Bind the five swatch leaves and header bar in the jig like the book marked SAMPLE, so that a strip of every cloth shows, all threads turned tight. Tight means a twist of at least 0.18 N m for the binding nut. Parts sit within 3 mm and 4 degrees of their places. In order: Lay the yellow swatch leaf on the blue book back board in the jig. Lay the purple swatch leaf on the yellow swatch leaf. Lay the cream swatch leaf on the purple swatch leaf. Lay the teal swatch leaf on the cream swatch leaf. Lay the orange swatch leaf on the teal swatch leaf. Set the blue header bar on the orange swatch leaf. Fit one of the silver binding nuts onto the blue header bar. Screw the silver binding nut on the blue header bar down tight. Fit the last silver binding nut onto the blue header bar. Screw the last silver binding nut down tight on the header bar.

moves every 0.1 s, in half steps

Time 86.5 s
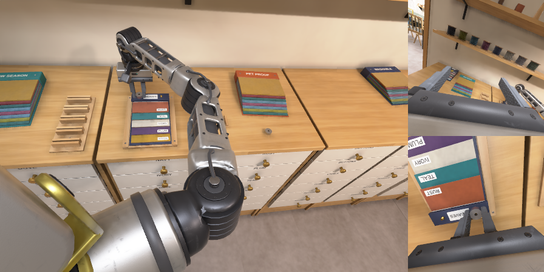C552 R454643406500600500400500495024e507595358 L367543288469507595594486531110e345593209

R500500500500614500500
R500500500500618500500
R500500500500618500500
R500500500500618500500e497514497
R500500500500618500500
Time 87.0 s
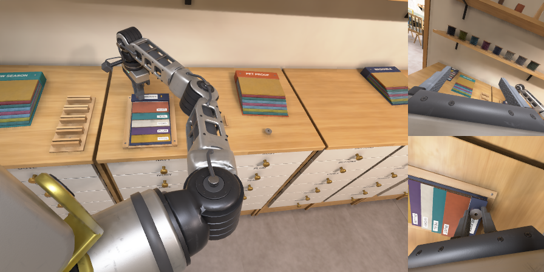C552 R454643406500600500448500586024e507597358 L367543288469507595594486531110e345593209

R500500500500620500500
R500500500500620500500
R500500500500618500500
R500500500500618500500
R500500500500620500500
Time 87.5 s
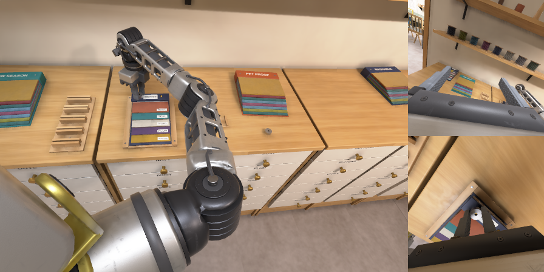C552 R454643406500600500552500585024e506599357 L367543288469507595594486531110e345593209

R500500500500620500500
R500500500500620500500
R500500500500620500500
R500500500500620500500e491516496
R500500500500620500500
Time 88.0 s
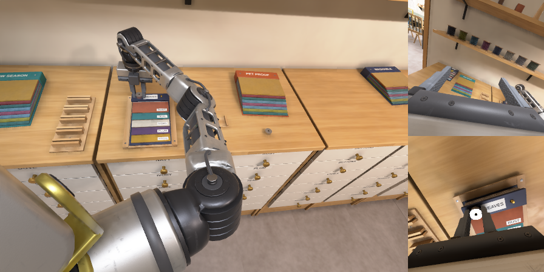C552 R454643407500600500600500493024e505601357 L367543288469507595594486531110e345593209

R500500498500620500500
R500500498500620500500
R500500498500620500500
R500500498500620500500
R500500500500620500500
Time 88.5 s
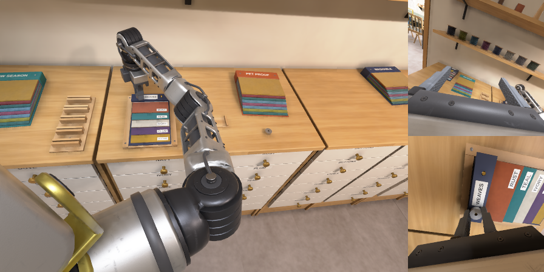C552 R454643406500600500541500409024e504604356 L367543288469507595594486531110e345593209

R500500500500620500500
R500500500500618500500
R500500500500596500500
R500500500500570500500
R500500500500546500500
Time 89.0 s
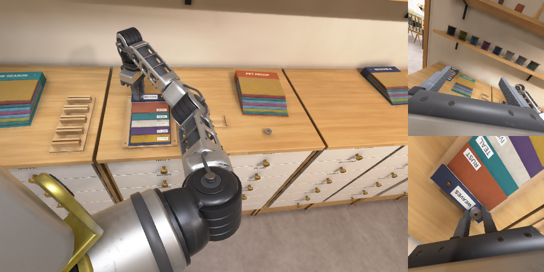C552 R454643406500600500461500408026e502606355 L367543288469507595594486531110e345593209

R500500500500528500500
hold
hold
hold
R500500500500502500518
hold
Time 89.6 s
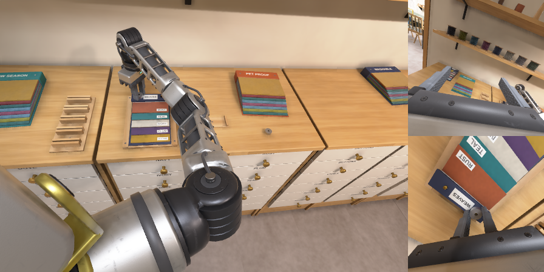C552 R454643406500600500454500411026e502606355 L367543288469507595594486531110e345593209

hold
hold
R500490500500500500504
R502470500500498500500
R526462495500484500500
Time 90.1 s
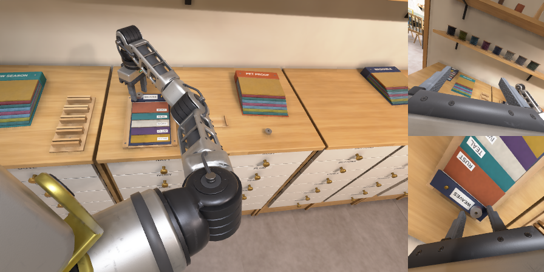C552 R455641406501600500454500411048e502605355 L367543288469507595594486531110e345593209

R567472489500458500500
R605488483500436500500e612510500
R623500479500426500500e639492495
R626506476498420500503e649468485
R630510475498418500500e640464473
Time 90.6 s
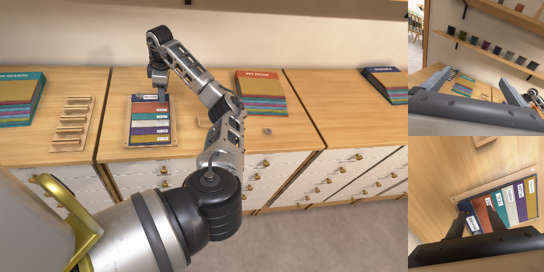C552 R480638402500600501508501400051e531603354 L367543288470507595594486531110e345593209

R630510475498420500500
R630510475498420499500
R628508477498418500500
R628508477500418500500
R628508477500420500500
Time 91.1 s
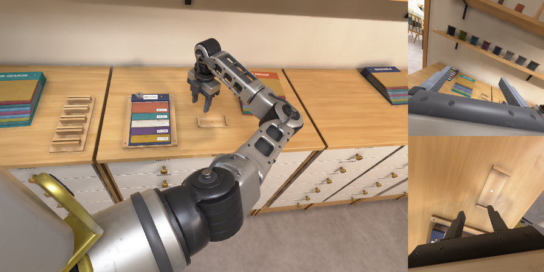C552 R515640395500600500573500432051e561595340 L367543288470507595594486531110e345593209

R628508477500420500500
R628508477500418500500
R628508477500418498500
R628508477500418498500
R628508477500418500500
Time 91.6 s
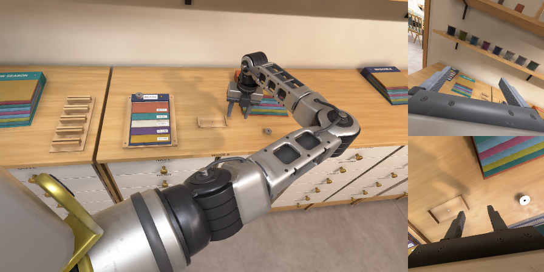C552 R549642388500600500600500499051e576580322 L367543288470507595594486531110e345593209

R624508477500420500500
R616508478500426500500
R595506484500440500500
R565504489500458500500
R535502493500474498500
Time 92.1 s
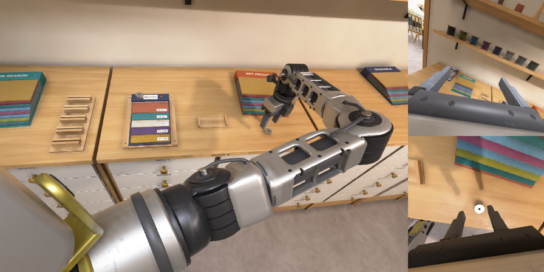C552 R576644383499600500584500555051e580571313 L367543288470507595594486531110e345593209

R516500498500488498500
R506500499500496500500
R500502500500498500500
hold
hold
